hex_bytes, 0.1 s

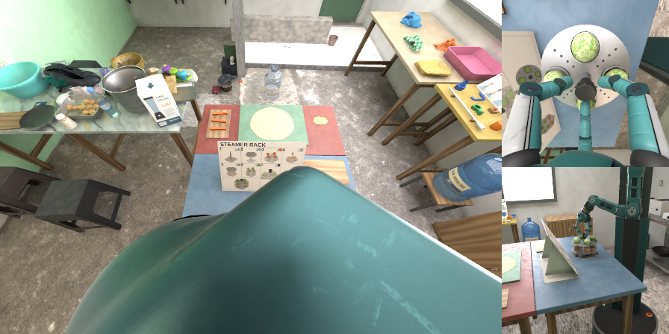R 167 767 197, 0 100 0, -53 0 -85, 46, tips 0 -31 152, 27 16 152, -28 16 152. Base. Head -52 62. Camera 914, 0 88 47, 100 0 0

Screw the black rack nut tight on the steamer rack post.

8048057CE800800800AD08007ED80081680E8017F3808803800800800800800
